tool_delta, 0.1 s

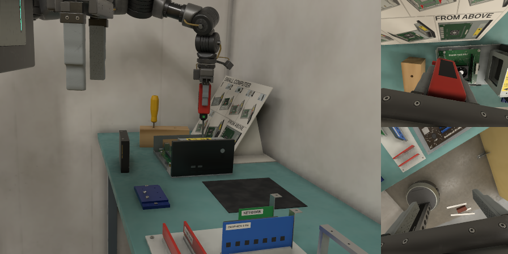R -129 50 509, 0 100 0, 3 0 -100, 110. L 60 214 1417, 0 100 0, 2 0 -100, 42. Base. Camera 411, 1 21 98, 100 -4 0

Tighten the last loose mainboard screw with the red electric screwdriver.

R500501500 L500500505500500500490 B500500500
